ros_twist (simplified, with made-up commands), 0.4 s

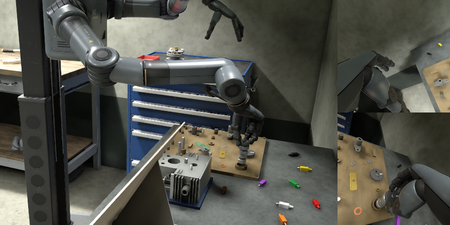R 676 -361 97, 0 0 -100, 74 67 0, 27, tips 16 25 123, 25 68 125, 6 68 124, -13 42 57. L 607 -13 363, 0 0 -100, -100 0 0, 96, tips 17 13 122, 29 -106 123, 6 -107 125, -18 -107 121. Base. Camera 524 -1417 522, -7 95 -32, 99 9 4

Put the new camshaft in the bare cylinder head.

right_twist: {linear: {x: 0.000, y: 0.001, z: 0.003}, angular: {x: 0.00, y: 0.00, z: 0.00}}
right_gripper: {position: 0.012}
right_thumb: {thumb_x: 0.000, thumb_y: 0.000, thumb_z: 0.000}
right_index: {index_x: 0.000, index_y: 0.000, index_z: 0.000}
right_middle: {middle_x: 0.000, middle_y: 0.000, middle_z: 0.000}
right_ring: {ring_x: 0.000, ring_y: 0.003, ring_z: -0.002}
left_twist: {linear: {x: 0.000, y: 0.000, z: 0.000}, angular: {x: 0.00, y: 0.00, z: 0.00}}
left_gripper: {position: 0.096}
left_thumb: {thumb_x: 0.000, thumb_y: 0.000, thumb_z: 0.000}
left_index: {index_x: 0.000, index_y: 0.000, index_z: 0.000}
left_middle: {middle_x: 0.000, middle_y: 0.000, middle_z: 0.000}
left_ring: {ring_x: 0.000, ring_y: 0.000, ring_z: 0.000}
cmd_vel: {linear: {x: 0.000, y: 0.000}, angular: {z: 0.000}}
